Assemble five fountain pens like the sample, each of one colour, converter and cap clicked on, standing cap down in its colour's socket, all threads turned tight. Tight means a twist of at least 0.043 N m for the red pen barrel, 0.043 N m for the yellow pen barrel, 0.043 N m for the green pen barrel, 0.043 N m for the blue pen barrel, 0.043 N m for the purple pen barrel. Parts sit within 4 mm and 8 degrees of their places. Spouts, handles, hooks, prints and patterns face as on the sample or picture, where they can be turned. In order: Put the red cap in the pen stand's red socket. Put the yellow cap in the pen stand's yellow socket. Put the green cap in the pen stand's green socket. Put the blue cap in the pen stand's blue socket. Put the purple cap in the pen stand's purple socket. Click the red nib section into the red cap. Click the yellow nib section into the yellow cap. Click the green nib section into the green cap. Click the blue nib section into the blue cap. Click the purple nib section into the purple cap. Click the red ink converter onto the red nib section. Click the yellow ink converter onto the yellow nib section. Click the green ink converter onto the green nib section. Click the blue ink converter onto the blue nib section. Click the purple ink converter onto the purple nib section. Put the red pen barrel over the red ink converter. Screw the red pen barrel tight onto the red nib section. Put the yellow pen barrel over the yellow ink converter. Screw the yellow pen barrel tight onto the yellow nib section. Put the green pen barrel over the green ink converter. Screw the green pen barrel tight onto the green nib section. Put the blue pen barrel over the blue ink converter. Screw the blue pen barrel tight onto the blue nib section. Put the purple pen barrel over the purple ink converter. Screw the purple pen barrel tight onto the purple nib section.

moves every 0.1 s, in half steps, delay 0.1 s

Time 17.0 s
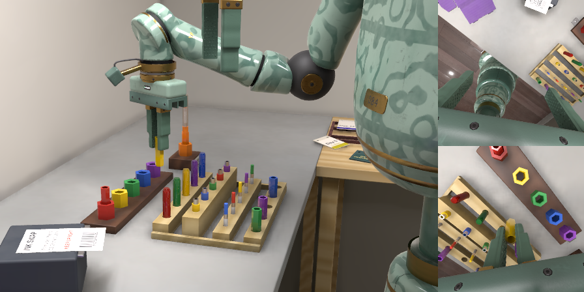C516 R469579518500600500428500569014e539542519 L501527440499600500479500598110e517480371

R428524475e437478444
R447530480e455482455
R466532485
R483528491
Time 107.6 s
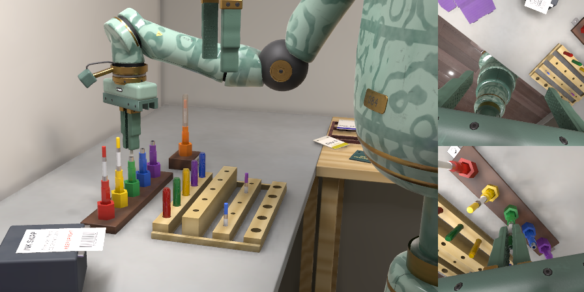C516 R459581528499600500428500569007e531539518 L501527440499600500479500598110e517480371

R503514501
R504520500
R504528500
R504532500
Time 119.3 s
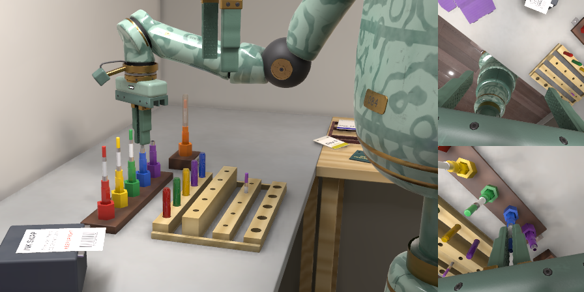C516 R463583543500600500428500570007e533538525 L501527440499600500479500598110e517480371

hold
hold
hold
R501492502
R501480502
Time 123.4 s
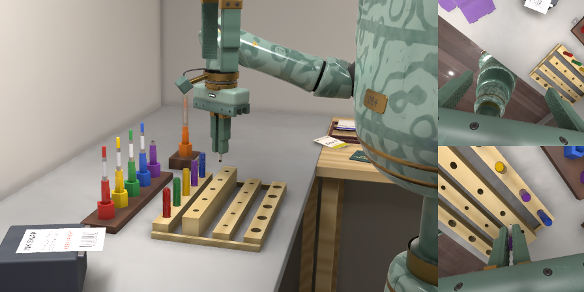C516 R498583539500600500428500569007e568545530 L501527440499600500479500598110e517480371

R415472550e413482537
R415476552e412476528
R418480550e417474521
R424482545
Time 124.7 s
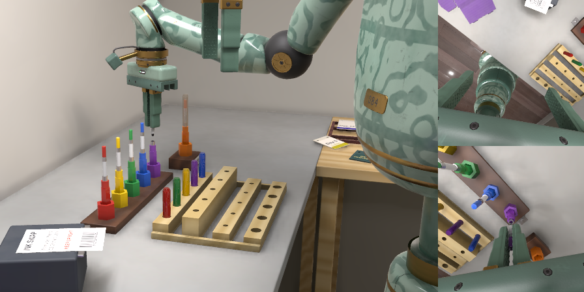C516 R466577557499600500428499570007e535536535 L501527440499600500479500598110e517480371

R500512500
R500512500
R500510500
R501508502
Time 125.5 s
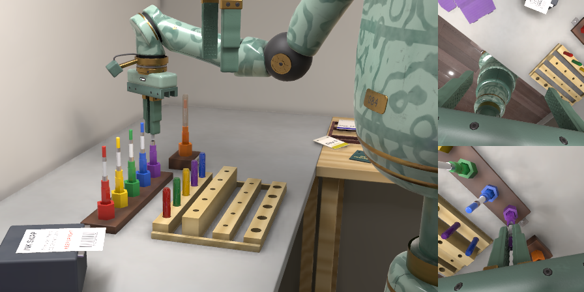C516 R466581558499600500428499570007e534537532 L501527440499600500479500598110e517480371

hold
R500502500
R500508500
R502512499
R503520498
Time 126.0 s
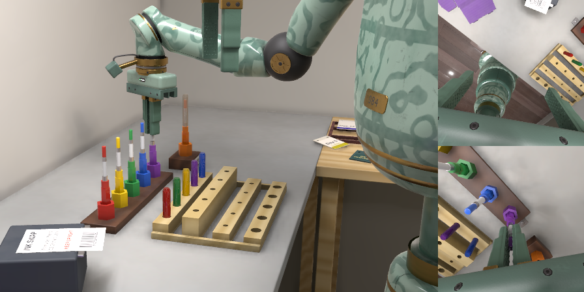C516 R466582558499600500428499570007e534537532 L502527440499600500479500598110e517480371

R504526500e496506477
R504532500e494508474
Re498508480
R504528500
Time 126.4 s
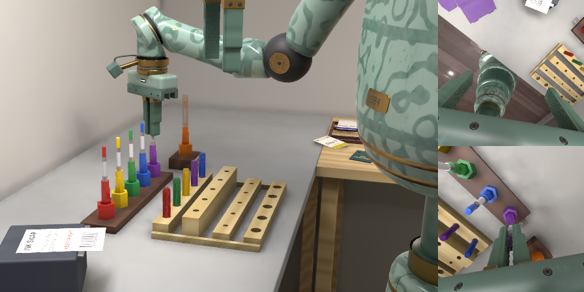C516 R466582557498600501428498570007e533537529 L502527440499600500479500598110e517480371

R503516501
R502504499
R500492500
R500480500
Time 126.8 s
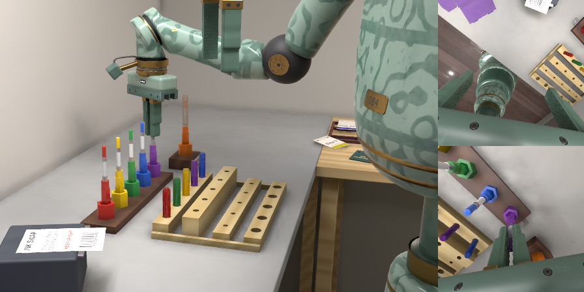C516 R466582557499600500428499570007e533537530 L501527440500600500479500598110e517480371

R502480499
hold
hold
hold
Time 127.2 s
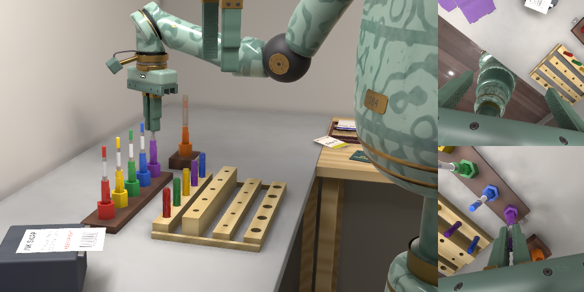C516 R466580557499600500428499569007e533537531 L501527440499600500479500598110e517480371

R500510500
R500518500
R500514500
hold
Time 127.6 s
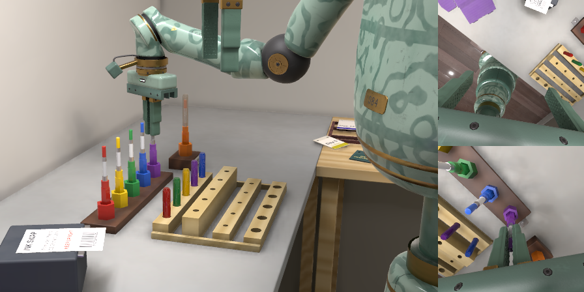C516 R466582557499600500428499570007e533537530 L501527440499600500479500598110e517480371

hold
R503500501500500500521
hold
hold
R500498500
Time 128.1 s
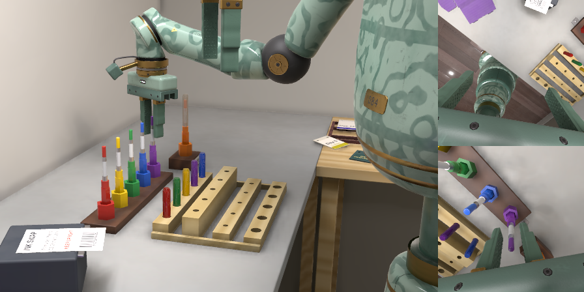C516 R466582558499600500428499570028e533537529 L501527440499600500479500598110e517480371

R500496500
R500486500500498500500
R500472500500494500500
R500450500500482500500
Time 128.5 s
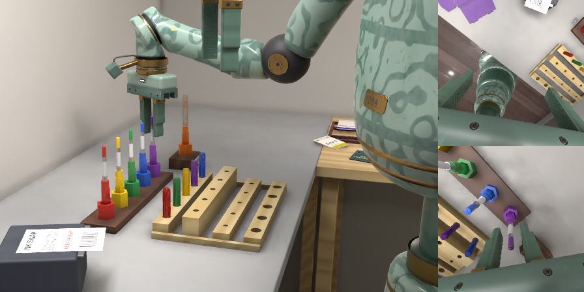C516 R466581558499600500428499569028e533537530 L501527440500600500479500598110e517480371

R501432495500468500500e512480556
R507436468500460500500
R514452436499458498500
R519480410499458498500
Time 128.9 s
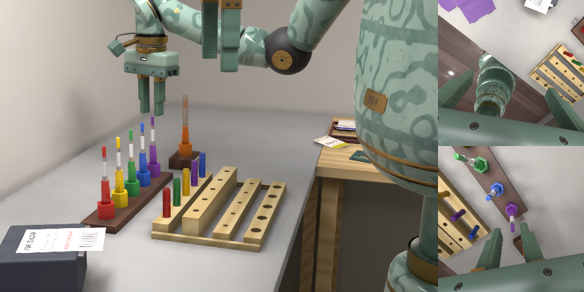C516 R467569555499600501415499553028e535534539 L501527440500600500479500598110e517480371

R521502397497460499500
R521518393497460499500
R522524395499460498500e516520476
R520526396499458498500e514518473
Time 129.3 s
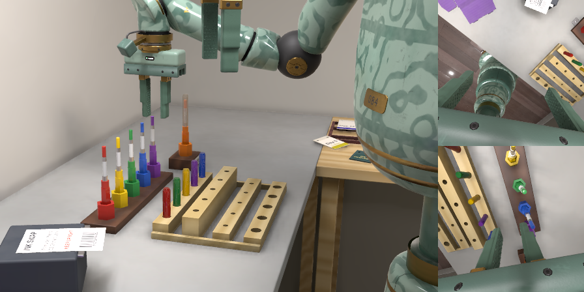C516 R471569532499600501402499522028e541538536 L501527440500600500479500598110e517480371

R521528397497460499500e513518467
R521530397498460501500
R520534400498460501500
R519538403500460500500
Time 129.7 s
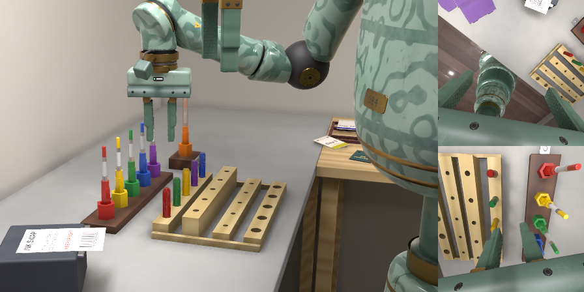C516 R476575510499600500400499492028e544542528 L501527440499600500479500598110e517480371

R517546411500460500500
R513562439498460501500e518516455
R506572471498460501500e525516455
R503570494500460500500e523512456
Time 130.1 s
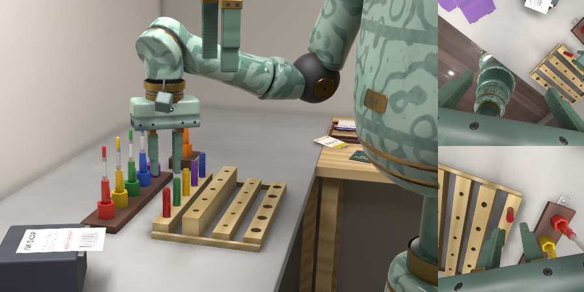C516 R479587494500600500407500463028e547546517 L501527440499600500479500598110e517480371

R502558499500462500500e517508462
R503542501500468500500e513506471
R501526502498476501500e509504483
R501512502
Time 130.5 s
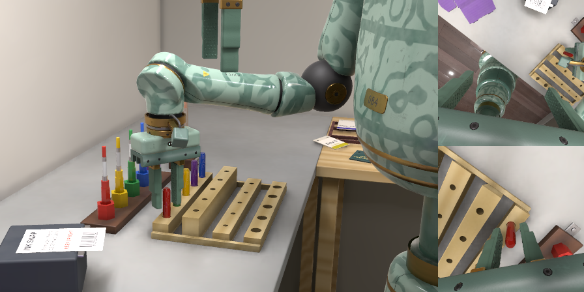C516 R479598494500600500420500440028e550547511 L501527440500600500479500598110e517480371

hold
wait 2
R500498500500500500482
hold
hold
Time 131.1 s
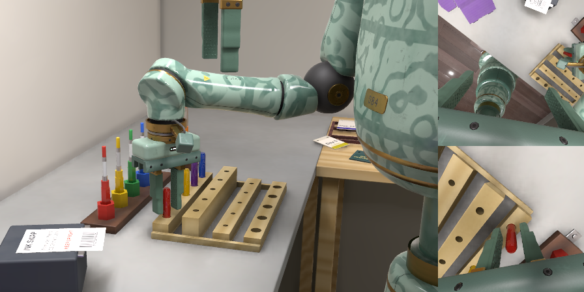C516 R479599494500600499422499438028e550547511 L501527440499600500479500598110e517480371

hold
hold
hold
hold
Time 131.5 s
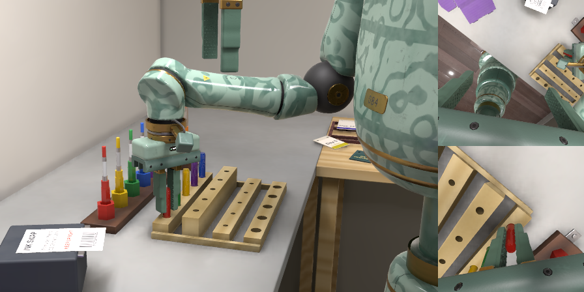C516 R479599494500600499422499438013e550547511 L501527440499600500479500598110e517480371

hold
R500496500500496500496
R500490500502492499504
R500480500500468500500e495498512
R503468501500430500500e496498516
R503456501500404500500e491496524
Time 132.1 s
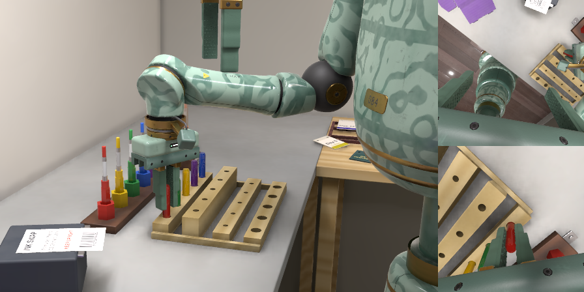C516 R479596494500600500434499425013e550547514 L501527440500600500479500598110e517480371

R501444502500394500500e479490540
R492438502499392498500e465480555
R480436505499392498500e449472555
R467436508499392498500e442468543
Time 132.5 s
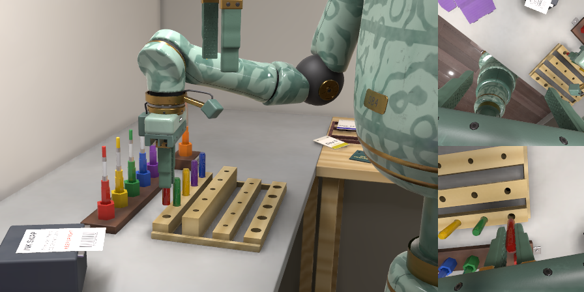C516 R478584494499600500506501400013e543543524 L501527440499600500479500598110e517480371

R457438509499392498500e437466535
R451442511499392498500e436464526
R449446512499392498500e441464514
R446450511498392501500e447466505
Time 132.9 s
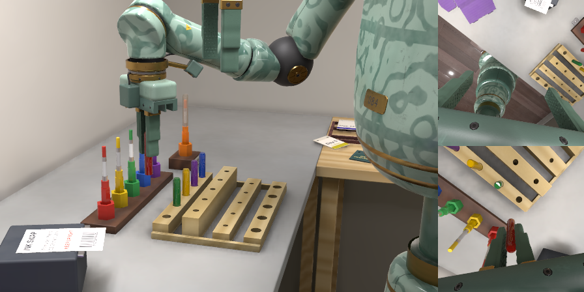C516 R470573496500600501569500428013e532537529 L501527440499600500479500598110e517480371

R448456510498392501500e452468501
R454464508500392500500e458472495
R458470508500392500500e465474495
R463478508500392500500e468472505
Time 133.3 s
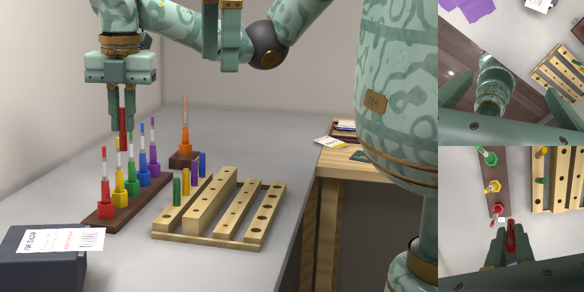C516 R458563498500600500600500509013e520529528 L501527440499600500479500598110e517480371

R469486507500392500500
R477492504498404501500
R487500501498426501500
R494504501501454502500
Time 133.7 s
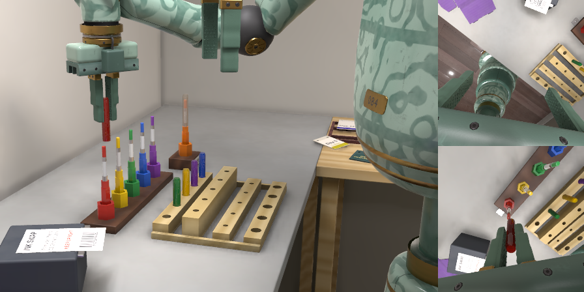C516 R452560499499600500567500574013e515524531 L501527440499600500479500598110e517480371

R500502500501480502500
hold
hold
R500498500499500498500
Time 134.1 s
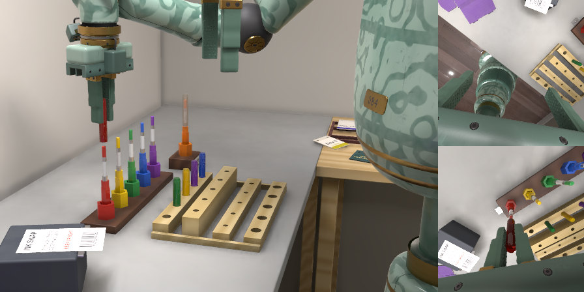C516 R452561499499600500556500583013e515524531 L501527440499600500479500598110e517480371

hold
R500498500500500500500
R502504499
R502510499
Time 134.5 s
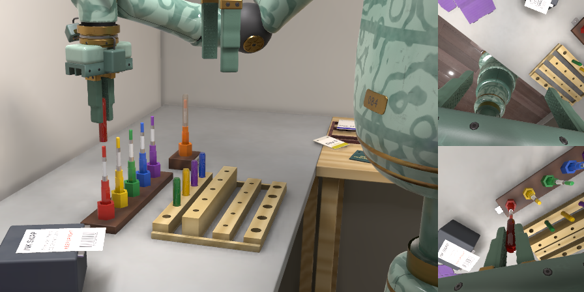C516 R452561499499600500556500583013e515523531 L501527440500600500479500598110e517480371

R500516500
R500518500
R501524502
R501532502
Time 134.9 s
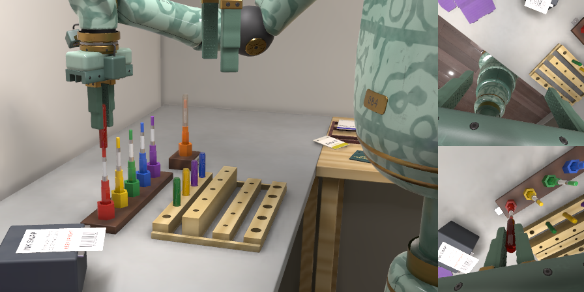C516 R452565499499600500556500583013e516526529 L501527440500600500479500598110e517480371

R502538499
R502538499501500502500
R500534500
R500526500
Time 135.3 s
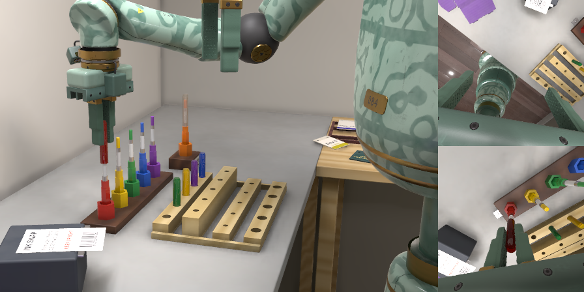C516 R452573499499600500556500583013e519529526 L501527440499600500479500598110e517480371

R500518500
R502512499
R502508499
R500508500
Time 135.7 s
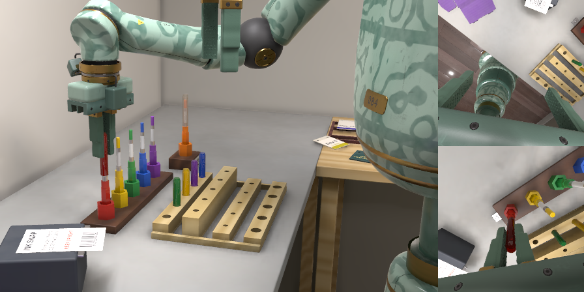C516 R451576499499600500556500583013e520530525 L501527440499600500479500598110e517480371

hold
R503506501
hold
hold
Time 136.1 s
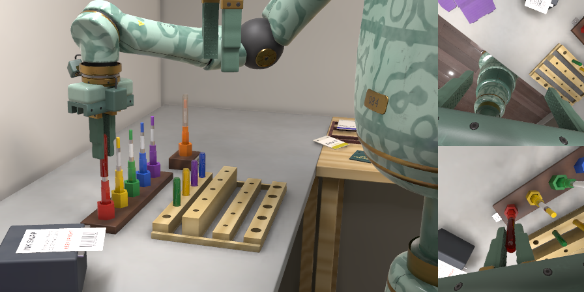C516 R451577499499600500556500583013e520530525 L501527440499600500479500598110e517480371

hold
R498506504
R495506503
R496506498
R500506493
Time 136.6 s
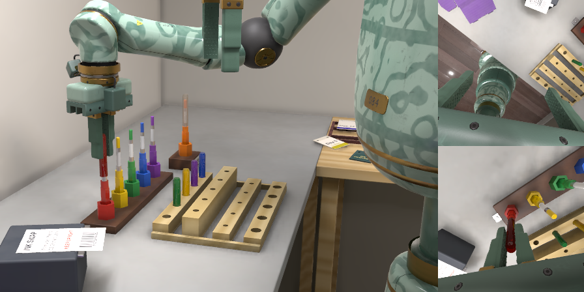C516 R451577499499600500556500583013e519530524 L501527440499600500479500598110e517480371

R507506496
R512506500
R509506507
R503506510
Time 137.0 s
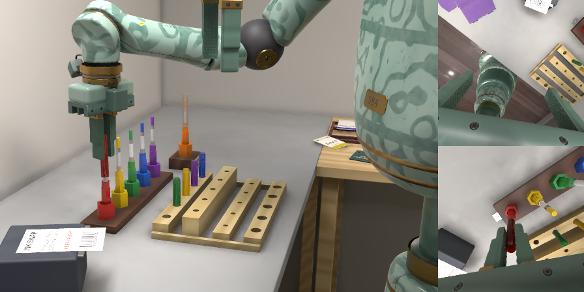C516 R452577499498600501556500583013e520530525 L501527440499600500479500598110e517480371

R494500506
R491498501
R496498500
R502498499
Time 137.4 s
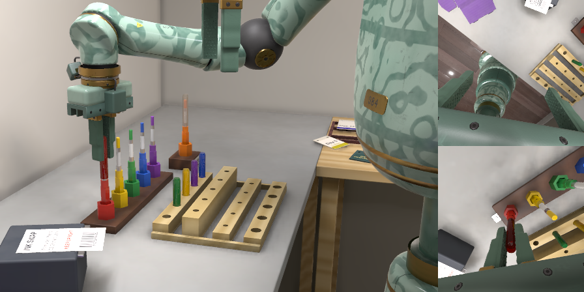C516 R451578499500600500556500583013e520530524 L501527440499600500479500598110e517480371

R503498498
hold
hold
R502506499500516500500
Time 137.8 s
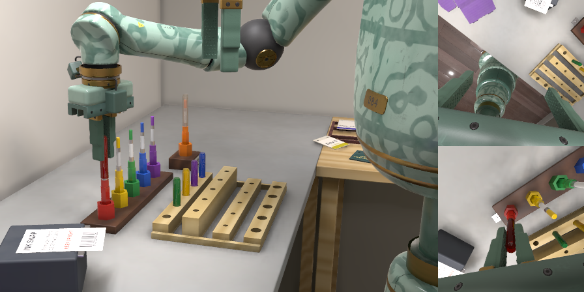C516 R451577499499600500556500583013e520530524 L501527440499600500479500598110e517480371

R502510499500536500500
R500508500498566501500e510518462
R501508502498594501500e515522447
R503506501500608500500e515522438
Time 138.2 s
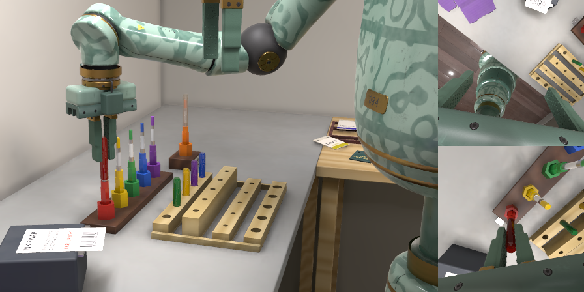C516 R451578499499600500587501550013e522533518 L502527440499600500479500598110e517480371

R503508501500610500500
R503508501500610500500e512512442
R503508501500610500500
R502508499500610500500
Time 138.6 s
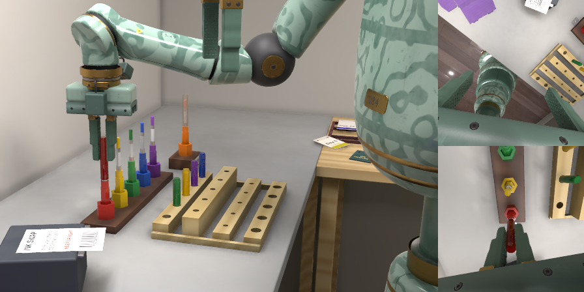C516 R452578499499600500596501471013e523535506 L502527440499600500479500598110e517480371

R502508499500610500500
R502508499501610502500
R502508499501610502500
R502508499500610500500
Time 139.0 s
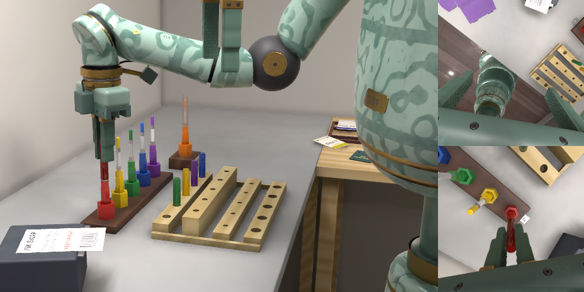C516 R452578499499600500545501411013e524535496 L502527440499600500479500598110e517480371

R502508499500610500500e501496469
R500508500501612502500e502498476
R500506500501612502500
R500506500500610500500
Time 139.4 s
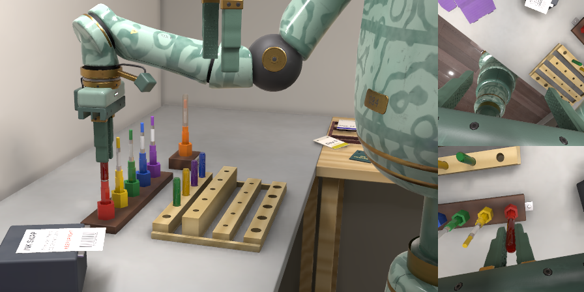C516 R452578499499600500466500406013e524533490 L502527440499600500479500598110e517480371

R500506500500610500500
R500506500501610502500
R500506500501610502500
R500506500500610500500e499496491
